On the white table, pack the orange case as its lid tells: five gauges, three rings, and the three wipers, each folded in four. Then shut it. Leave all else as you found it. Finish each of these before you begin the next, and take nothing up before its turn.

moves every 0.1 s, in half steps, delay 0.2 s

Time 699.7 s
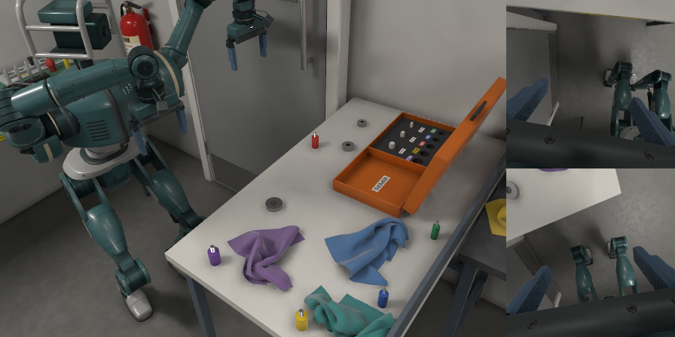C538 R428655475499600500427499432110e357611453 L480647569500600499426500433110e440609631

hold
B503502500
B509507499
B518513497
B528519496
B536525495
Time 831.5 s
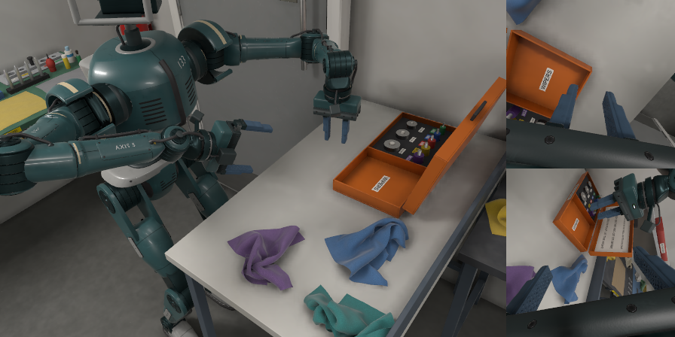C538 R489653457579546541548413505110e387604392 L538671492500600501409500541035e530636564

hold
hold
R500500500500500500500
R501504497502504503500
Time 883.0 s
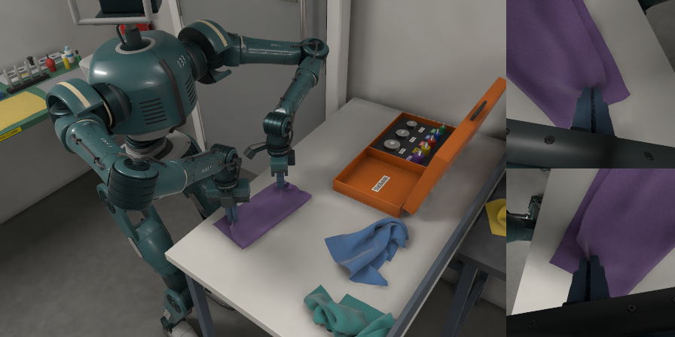C538 R465716466500600500600500499003e431630406 L500715497500600500501500600002e529643565

R488498500500500500533 L501500513500500500533
R486500499 L501498513
R486498499 L500498512
R489498501 L500498509
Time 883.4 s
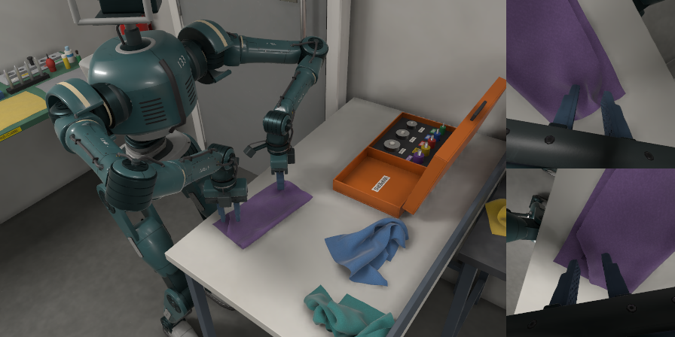C538 R463716466500600500600500500035e430629406 L500715500500600500501500600035e529642567

R494500501 L499500507
hold
hold
hold
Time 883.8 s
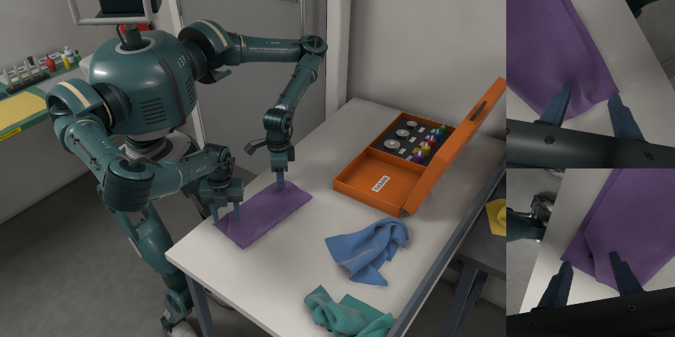C538 R460716466500600500600500500050e429629405 L500715502500600500501500600050e528642569

R497484499 L501482502
R495464498500502500500 L502460503
R494448497500504500500e491462496 L504446507500496500500
R494442494500506500500 L505440509500490500500
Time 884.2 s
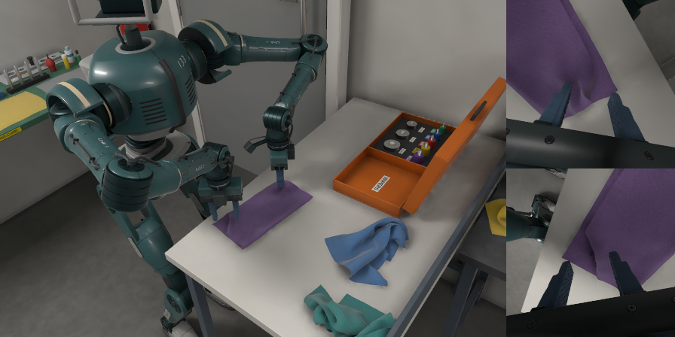C538 R460713466500600500600500500050e429628405 L500712502500600500501500600050e528641570

R498442488500516500500 L508442507500480500500
R499446482500524500500 L511448503500472500500
R501446477500528500500 L513452502500468500500
R501448477500528500500 L514452504502468499500
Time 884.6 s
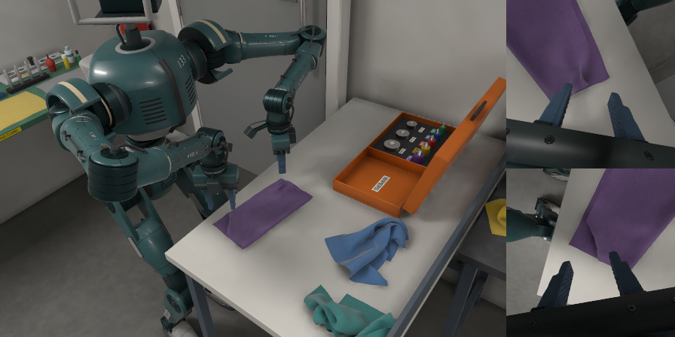C538 R459701464500600500600500490050e425620403 L501699504500600499490501599050e528636573

R499448478500528500500 L515450503502470499500
R499446478500528500500 L515450503500470500500
R500446475500528500500e472468495 L514452504500468500500
R501450477500526500500e472466495 L514454504500470500500
